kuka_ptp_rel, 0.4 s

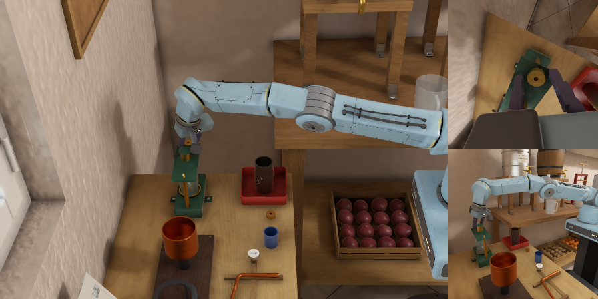R joints 5 76 -30 24 3 77 17, 827 -157 169, 27 -15 -95, -80 -59 -13, 40. Torso joints 582. Camera 545 1181 1224, 10 -78 -62, -100 -7 -6

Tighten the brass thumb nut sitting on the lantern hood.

PTP_REL {A1 2.02, A2 -2.27, A3 8.88, A4 3.55, A5 -3.90, A6 1.02, A7 -42.51}
